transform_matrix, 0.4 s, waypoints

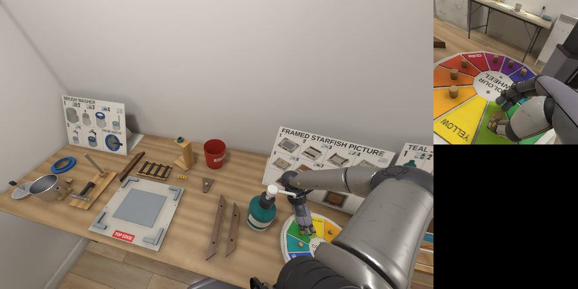R 208 -433 50, -25 -47 -85, -88 47 0, 21, tips 12 23 104, 20 57 106, 6 56 105, -8 34 55. Base. Camera 128 -27 697, 67 -21 -71, -30 -95 0
matrix: -0.400 -0.881 -0.251 0.208 -0.748 0.472 -0.467 -0.433 0.530 0.001 -0.848 0.050; gripper: 0.021; thumb: 0.012 0.023 0.104; index: 0.020 0.057 0.106; middle: 0.006 0.056 0.105; ring: -0.008 0.034 0.055
base: 0.000 0.000 0.000

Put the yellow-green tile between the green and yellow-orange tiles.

matrix: -0.480 -0.812 -0.334 0.228 -0.671 0.584 -0.456 -0.464 0.565 0.005 -0.825 0.125; thumb: 0.012 0.024 0.105; ring: -0.008 0.033 0.055
